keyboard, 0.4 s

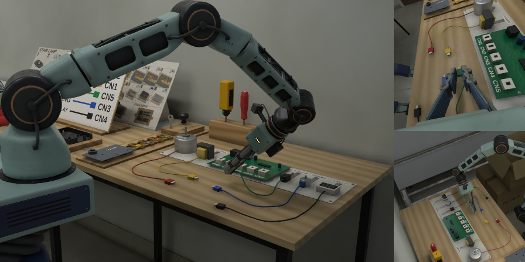R 104 437 1210, -55 71 43, 61 -1 79, 15. Base. Camera 496, 0 27 96, 100 -1 0

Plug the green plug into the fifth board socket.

> d22 r36 w16 k14 e1 l16 x15
